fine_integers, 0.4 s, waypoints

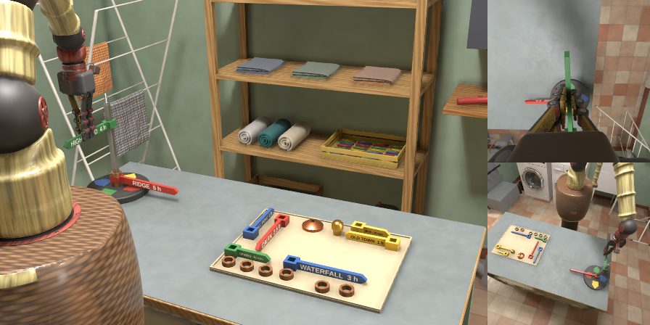R 685 196 1060, -1 -1 -100, 25 97 -1, 9. Base. Camera -784 -541 1619, 90 17 -39, 17 -99 -4
68476,19593,106042,-3958,-31105,101,872,0,0,0

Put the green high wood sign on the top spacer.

68476,19593,97042,-4178,-31083,74,2,11,-9,0
